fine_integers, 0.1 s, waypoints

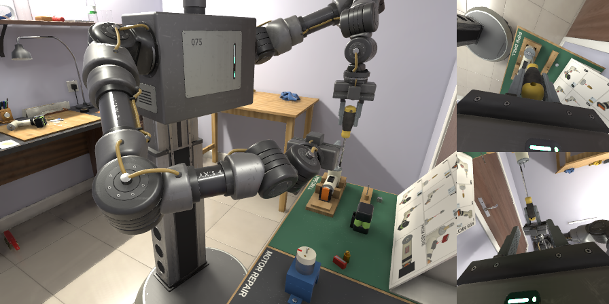R 442 95 1034, -21 98 -6, -98 -21 0, 54. L 411 302 1041, 0 0 -100, 91 42 0, 32. Base. Camera 744 -547 1291, -65 65 -39, 70 71 1
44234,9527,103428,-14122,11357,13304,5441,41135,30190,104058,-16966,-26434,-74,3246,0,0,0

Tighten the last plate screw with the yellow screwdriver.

44249,9528,103388,-14243,11332,13176,5441,41106,30232,103353,-15268,-27457,-90,2260,1,0,0
